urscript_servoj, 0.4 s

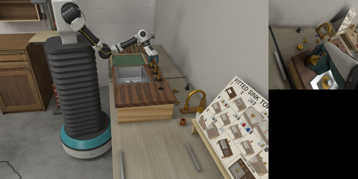R joints 31 -2 80 -34 -92 58, 548 -305 181, 0 1 -100, 44 -90 -1, 27, tips 10 26 124, 25 66 125, 6 69 125, -10 43 56, -22 42 51. Torso joints 445. Base. Camera 4 -1527 786, 26 80 -54, 95 -30 1
servoj([0.5344, -0.0376, 1.3997, -0.5986, -1.6136, 1.0107])
rq_move(184)
set_thumb([0.010, 0.026, 0.124])
set_index([0.025, 0.066, 0.125])
set_middle([0.006, 0.069, 0.125])
set_ring([-0.010, 0.043, 0.056])
set_little([-0.022, 0.042, 0.051])
set_torso([0.445])
set_base([0.000, 0.000, 0.0000])

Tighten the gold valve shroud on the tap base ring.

servoj([0.5408, -0.0372, 1.3968, -0.6012, -1.6245, 1.0156])
rq_move(190)
set_thumb([0.010, 0.025, 0.124])
set_index([0.024, 0.067, 0.125])
set_middle([0.006, 0.070, 0.125])
set_ring([-0.011, 0.042, 0.056])
set_little([-0.021, 0.041, 0.052])
set_base([0.000, 0.000, 0.0004])
